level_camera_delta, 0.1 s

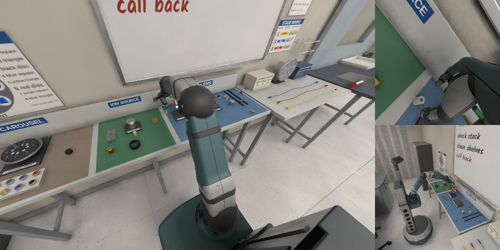R -152 500 711, 11 99 7, -52 0 85, 33, tips 15 14 125, 16 80 126, 6 43 74. Base. Head -27 44. Camera 566, 0 69 72, 100 0 0

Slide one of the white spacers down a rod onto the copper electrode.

R500511500500500500494t500505500i500495500m500500499 B500500500
